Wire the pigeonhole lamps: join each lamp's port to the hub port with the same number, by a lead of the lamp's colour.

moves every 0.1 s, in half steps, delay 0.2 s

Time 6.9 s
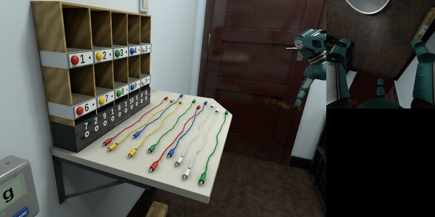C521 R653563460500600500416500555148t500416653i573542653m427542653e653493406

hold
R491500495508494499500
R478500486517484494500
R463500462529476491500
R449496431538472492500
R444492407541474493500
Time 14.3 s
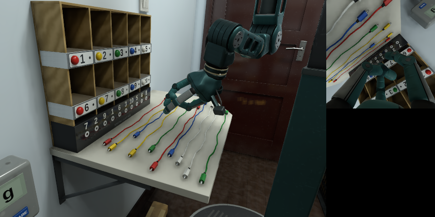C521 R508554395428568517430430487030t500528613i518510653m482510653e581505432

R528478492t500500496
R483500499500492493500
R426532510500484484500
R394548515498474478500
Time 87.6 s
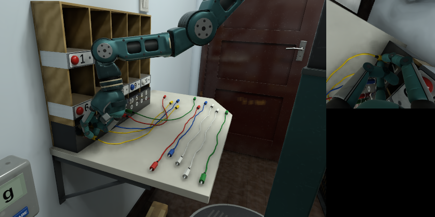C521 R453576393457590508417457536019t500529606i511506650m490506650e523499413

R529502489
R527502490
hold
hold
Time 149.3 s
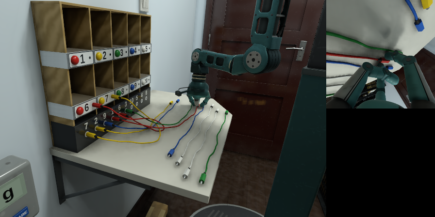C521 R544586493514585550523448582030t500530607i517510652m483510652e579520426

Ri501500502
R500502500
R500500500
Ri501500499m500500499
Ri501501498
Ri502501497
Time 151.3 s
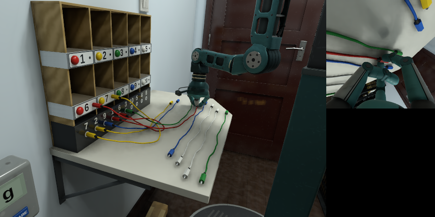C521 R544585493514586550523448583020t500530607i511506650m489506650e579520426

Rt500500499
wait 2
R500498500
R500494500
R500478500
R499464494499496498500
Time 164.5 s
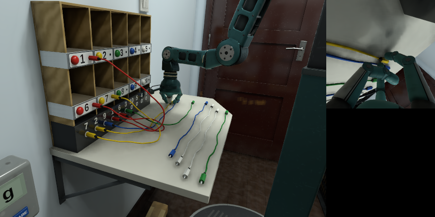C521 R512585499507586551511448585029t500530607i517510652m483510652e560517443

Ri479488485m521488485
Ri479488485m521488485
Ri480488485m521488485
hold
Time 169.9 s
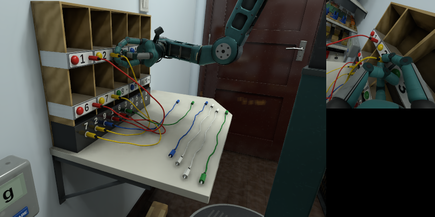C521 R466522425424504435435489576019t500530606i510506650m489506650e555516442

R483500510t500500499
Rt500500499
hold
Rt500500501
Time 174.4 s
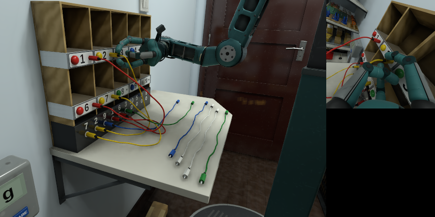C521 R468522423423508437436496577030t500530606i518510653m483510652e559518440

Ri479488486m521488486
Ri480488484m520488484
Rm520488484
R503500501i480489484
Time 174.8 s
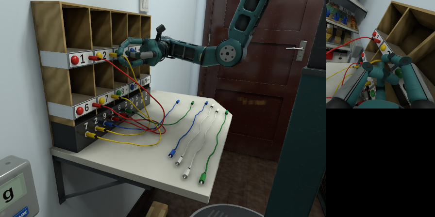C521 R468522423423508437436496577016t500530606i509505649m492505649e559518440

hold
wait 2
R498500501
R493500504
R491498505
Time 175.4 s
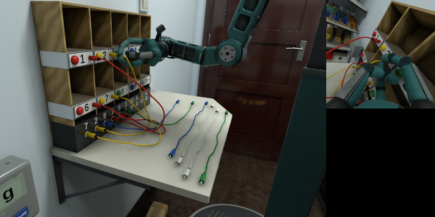C521 R468522423423508437436496577016t500530607i508505649m492505648e559518440

R489498509
R486498508
R482496509
R479498508
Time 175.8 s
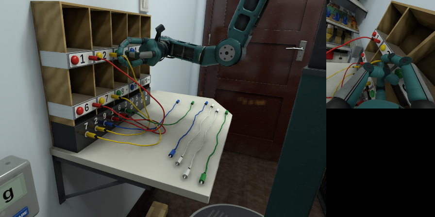C521 R468522423423508436436496577016t500530606i508505648m492505648e557517441

R477500509
R474502511
R471504513500504500500
R469504519t500500499
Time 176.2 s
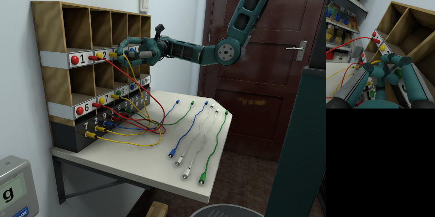C521 R468522423424508436435496576016t500530607i508505648m492504648e556517441

R469504522
hold
hold
hold
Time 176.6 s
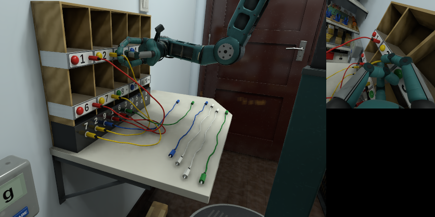C521 R468522424424508435435496576016t500530606i508505648m492504647e555517442

R469502522
R468500520
R465502519
R467502515
R477502509
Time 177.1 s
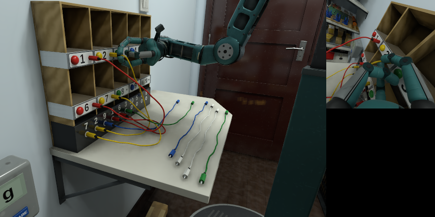C521 R468522424424508435435496576016t500530606i508505647m492504647e555517442

R491502501
R499502498
R502500496
Rt500500501
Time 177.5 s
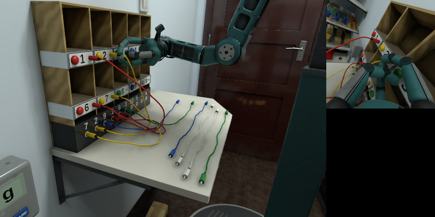C521 R468522424423508437436496577016t500530606i508505648m492504647e557517441

R502498499
hold
hold
Ri510506498m489507500
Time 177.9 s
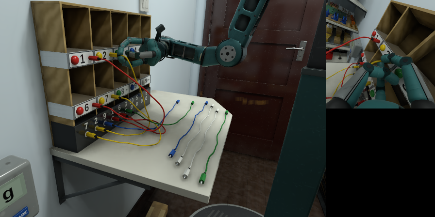C521 R468522423422508437437496578016t500530606i508505648m492505648e559518440

Rm490506498
Ri510506498m490506498
Rt500500499i510506502m489506502
Ri503502505m496502505
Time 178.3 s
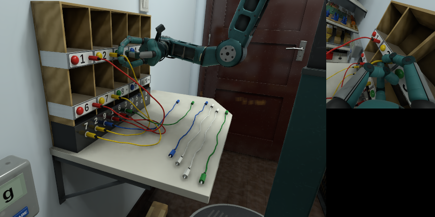C521 R468522423423508437437496577023t500530607i513507646m487507646e559518440

Ri498499504m501499504
Rt500500501i496498504m504498504
hold
Ri499499502
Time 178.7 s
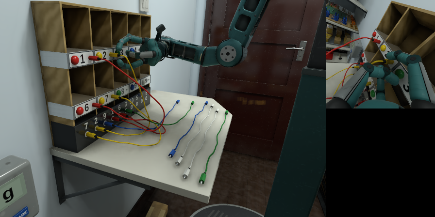C521 R468522423423508437437496577035t500530606i520512650m479512650e559518440

hold
hold
R521500511
R548500525500504504500
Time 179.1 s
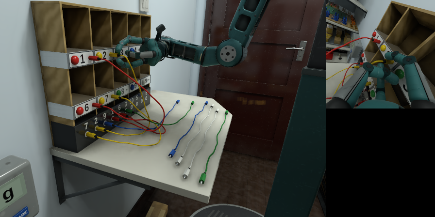C521 R468522423423508437437496577031t500530607i518510652m482510652e559518440

R575510534506518517500
R593520532512530530500
R602522501523526538500
R600518464536514539500
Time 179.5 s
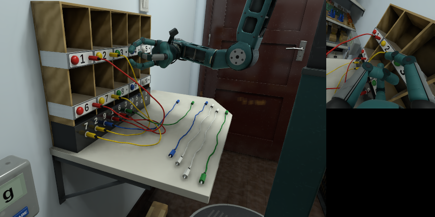C521 R480523429417503445445488583030t500530607i517510652m483510652e567520436

R579506437547494539500
R557496428554478538500
R541500433559470534500
R533508442558466530500
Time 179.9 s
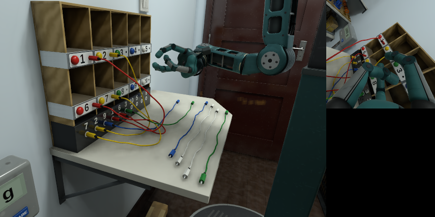C521 R499526420415493447457450576030t500530607i517510652m483510652e587519419

R530516449559462527500
R527524453559460523500
R529528452557456521500
R533530454556454519500
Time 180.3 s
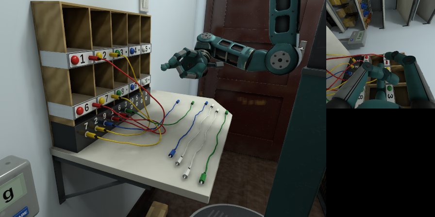C521 R507528407433504426458416534030t500530607i517510652m483510652e592519418

R541536456554452516500
R545544458552452513500
R545562470556456503500
R534580484559466497500
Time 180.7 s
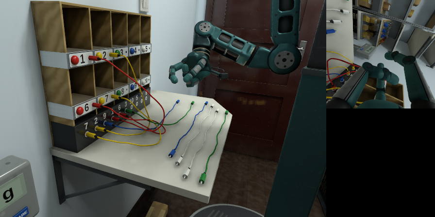C521 R516537397460531414468407482030t500530607i517510652m483510652e594519422

R509596499559482492500
R481606507555498490500
R457602496544504492500
R445588482535504495500
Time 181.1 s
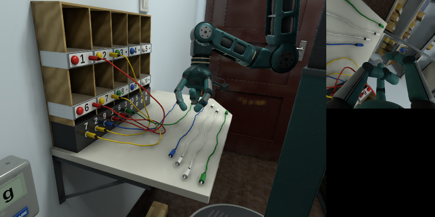C521 R522556394479566428474425439030t500530607i517510652m483510652e594519429

R450566476525502499500
R465544477516502500500
R483522487509502499500
hold
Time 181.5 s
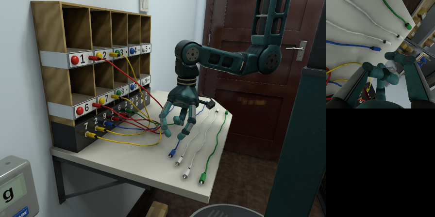C521 R511574391480582446470442424030t500530607i517510652m483510652e582520430

hold
hold
R505518504505500497500
R509534504510500496500
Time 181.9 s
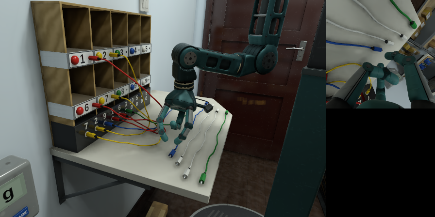C521 R510576390479583448469444423030t500530607i517510652m483510652e578520429

R508540502
R506538501502500499500
R501528502502500499500
R498514501
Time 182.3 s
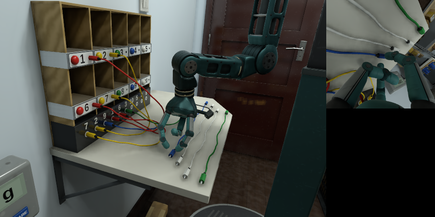C521 R511583391481585452469448420030t500530607i517510652m483510652e578520429

R500506500
Rm500500501
Ri499499501
hold
Ri498499501m500500502
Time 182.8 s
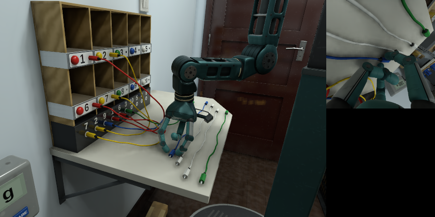C521 R511585391481586452469448420030t500530607i517510652m483510652e578520429

R500502500
R500500500i498499500m500500501
hold
Ri501500499m499500499
Ri502501498m499501498
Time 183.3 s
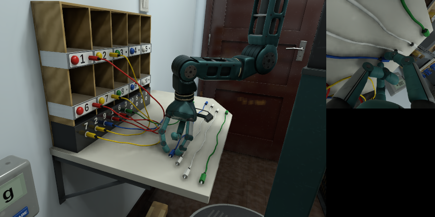C521 R511585391481586452469449420029t500530607i516509653m483510654e578521429

Ri503501498m498501497
Ri492495499m500500498
R500498500i479488488m519489491
Rm519489490
Ri480488485m519489489
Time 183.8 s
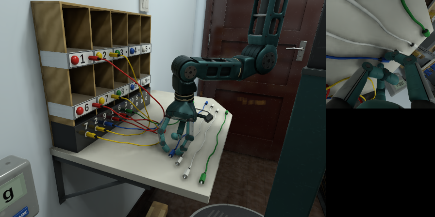C521 R511585391481586452468449420030t500530607i517510651m483510651e578521429

Ri480488484m521488485
hold
hold
Rt500500499
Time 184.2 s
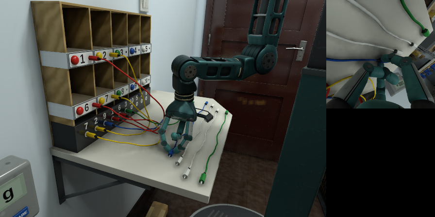C521 R511585391481586452468449420020t500530607i509505649m487508650e578520429

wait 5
Rt500500501i481489486m519489490
Ri480489485m520489488
R500500500
hold
Rt500500499
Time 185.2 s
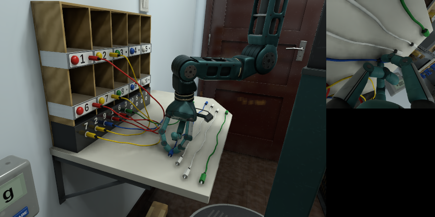C521 R511585391481586452468449420020t500530607i509505649m487507650e578520429

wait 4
R500498500
R500494500
R500478500
R507460503496498500500
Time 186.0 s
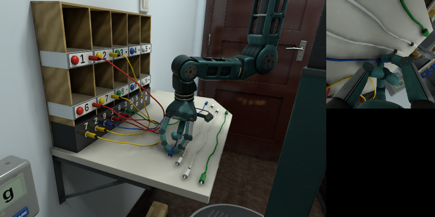C521 R511585391481586452468449420020t500530606i509505649m487507650e578521429

R535442516481492495500
R563430527465484493500
R576422533456476497500
R576414533454470505500
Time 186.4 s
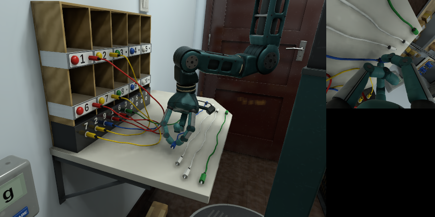C521 R515577392484583447470444423020t500530606i509505649m487507650e582520430

R554402538459464521500
R527398547465462538500
R500410568478476549500
R482426589492498547500
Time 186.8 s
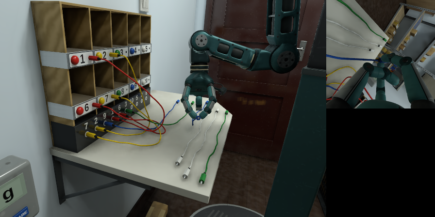C521 R530557399495561421488421439020t500530606i509505649m487507650e595519427

R472448599501532532500
R468468604503558512500
R469486599498570497500
R468500593493574488500
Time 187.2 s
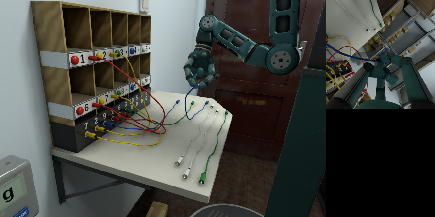C521 R526540417477551417514418445020t500530606i509505649m487507650e592519418

R466514589491576482500
R463522586491574477500
R463534581489572474500
R462544575488570472500
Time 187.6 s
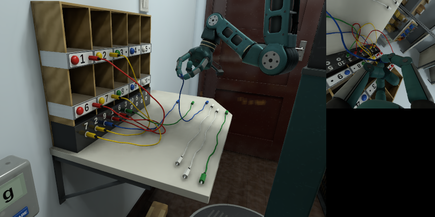C521 R518540438440551438479416450020t500530606i509505649m487507650e587519417

R458554570490570469500
R454564563495568465500
R449574559501568464500
R445578555508566463500
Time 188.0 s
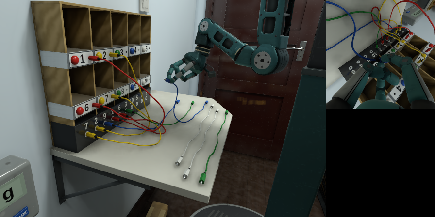C521 R510549456428562470442421479020t500530606i509505649m487507650e583520423

R443576549517564463500
R447568540524558466500
R457550526525546475500
R471530518521532485500
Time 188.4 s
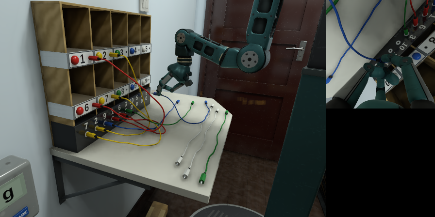C521 R498567469441581507420441511020t500530606i509505649m487507650e573520432

R486514508512516493500
hold
hold
R501500502500500500500
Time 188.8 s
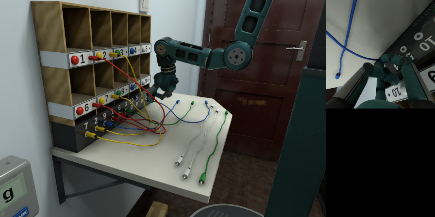C521 R492575474457585532417449523020t500530606i509505649m487507650e563519435

R500500500
hold
hold
hold
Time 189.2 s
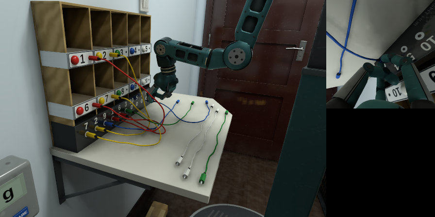C521 R492575474458584533417449523020t500530606i509505649m487507650e563519435

hold
hold
R489508505501502502500
R476514507503502505500
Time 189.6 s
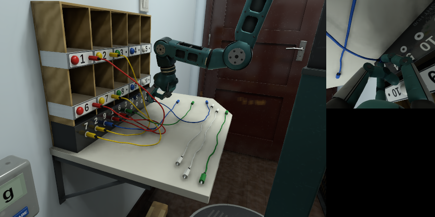C521 R492575474458584533417449523020t500530606i509505649m487507650e563519435

R476510507
R483504506
R485500507
R484498505
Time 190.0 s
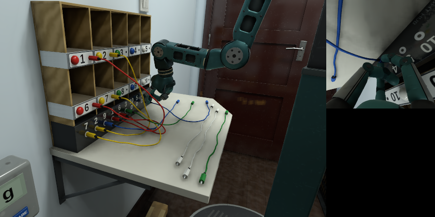C521 R488577475456583534418447523020t500530606i509505649m487507650e560519435

R484496505
hold
hold
hold
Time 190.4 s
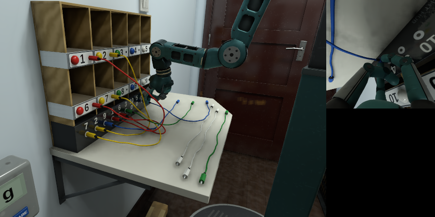C521 R487577475457583534418448523020t500530606i509505649m487507650e558518436

R487498506
R485498507
hold
hold
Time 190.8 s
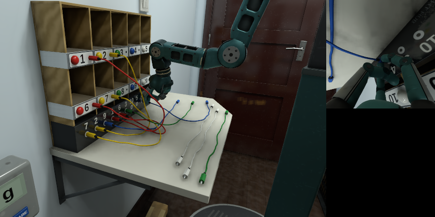C521 R487577476457584534418448523020t500530606i509505649m487507650e558518436

hold
hold
R487498506
R484498505
R483496506
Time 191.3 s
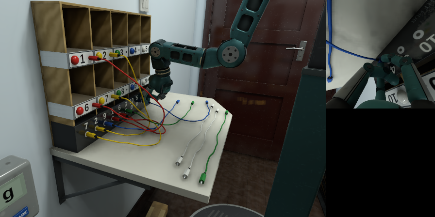C521 R486577476457584534418448523020t500530606i509505649m487507650e558518436

hold
R484498508
Rt500500501
hold
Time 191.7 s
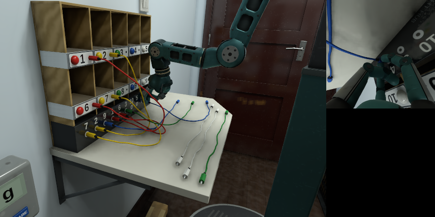C521 R486577476457584534418448523020t500530606i509505649m487507650e557518437

R489498505
hold
hold
R485496507
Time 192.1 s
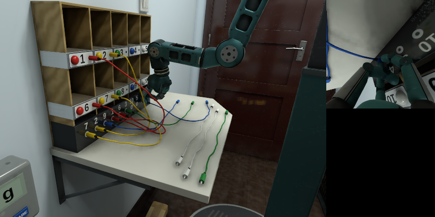C521 R485577476457584534418448523020t500530607i509505649m488507650e557518437

R481496507
hold
R480498510
R482498509
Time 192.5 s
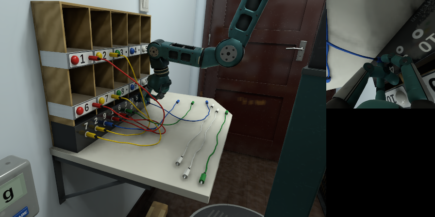C521 R485577476457584534417449523020t500530607i509505649m487507650e556517437

R489498505
R498498501
R506500499
R506500499
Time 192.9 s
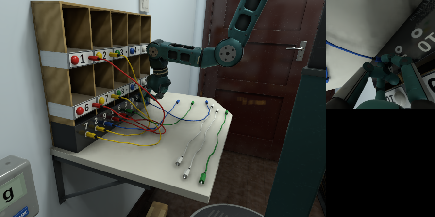C521 R484577476457583534418448523020t500530607i509505649m488507650e556517437

hold
hold
hold
hold
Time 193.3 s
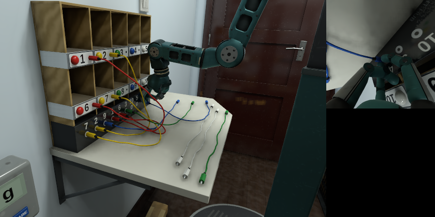C521 R485577476456583534418447523020t500530607i509505649m488507650e557518437

R500500500
hold
hold
hold
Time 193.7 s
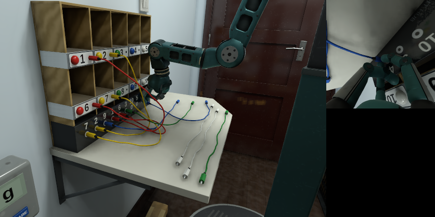C521 R485577476456583534418447523020t500530607i509505649m488507650e557518437

hold
hold
hold
hold
